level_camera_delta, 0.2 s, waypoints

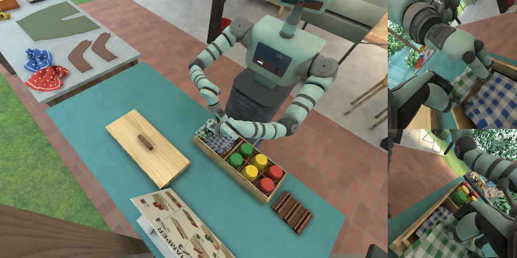R 188 759 535, 0 100 1, 72 0 -69, 0, tips 12 34 103, 17 46 104, 4 46 104. L 135 761 476, 1 100 0, 72 0 -69, 1, tips 14 -35 103, 18 -47 104, 3 -49 104. Base. Camera 1646, 6 83 55, 100 -7 0

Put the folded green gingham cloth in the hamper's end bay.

R512506490500499500500t501507497i500496499m500499500 L511506491500500500499t500493498i500505498m500502499 B500501500
